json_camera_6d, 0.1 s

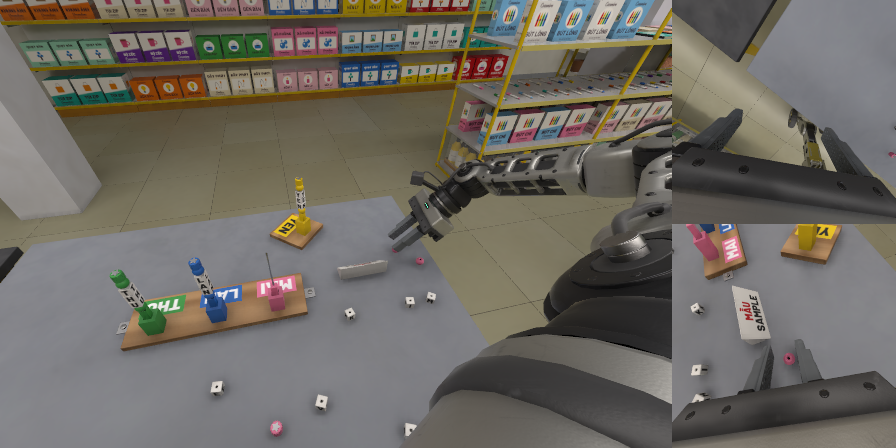R 140 37 664, -66 61 44, -9 -64 76, 31. L -506 260 154, 0 76 65, 77 -41 48, 110. Base. Camera 500, 0 -76 -65
{"right": {"position": [0.140, 0.037, 0.664], "rotation": [-0.747, -0.458, -0.482, -0.095, -0.645, 0.759], "gripper": 0.031}, "left": {"position": [-0.506, 0.260, 0.154], "rotation": [-0.632, -0.503, 0.590, 0.775, -0.411, 0.480], "gripper": 0.110}, "base": [0.000, 0.000, 0.000]}

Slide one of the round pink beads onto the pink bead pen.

{"right": {"position": [0.146, 0.051, 0.679], "rotation": [-0.762, -0.445, -0.471, -0.092, -0.645, 0.759], "gripper": 0.031}, "left": {"position": [-0.505, 0.259, 0.154], "rotation": [-0.632, -0.503, 0.590, 0.775, -0.411, 0.480], "gripper": 0.110}, "base": [0.000, 0.000, 0.000]}
